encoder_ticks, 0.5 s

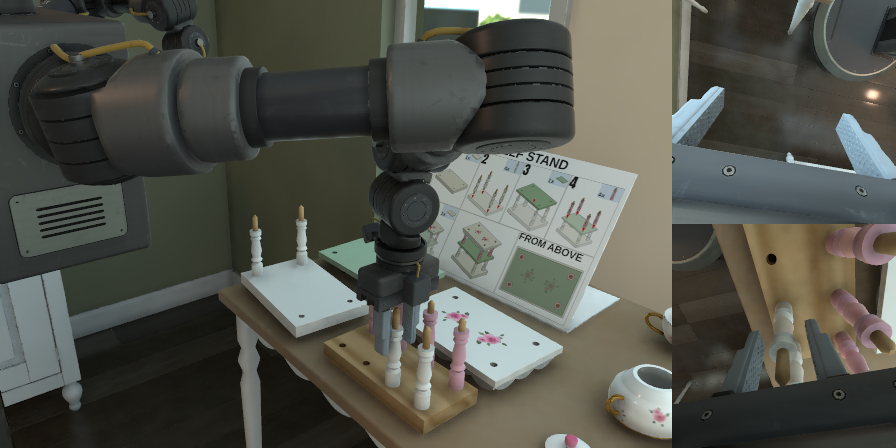R joints 102 49 -123 126 -66 -6 -108, 407 -334 101, -1 -1 -100, 100 0 -1, 41. L joints 117 55 -110 128 -71 17 -105, 420 295 243, 0 -20 -98, -100 0 0, 110. Torso joints 738. Base. Camera -86 -838 567, 56 73 -38, 80 -60 1
3214,2611,648,3476,1292,1974,822,41,3379,2674,796,3508,1242,2238,849,110,738,0,0,2048

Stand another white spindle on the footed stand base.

3192,2609,630,3463,1323,1946,806,1,3380,2673,796,3507,1242,2240,848,110,737,0,0,2048
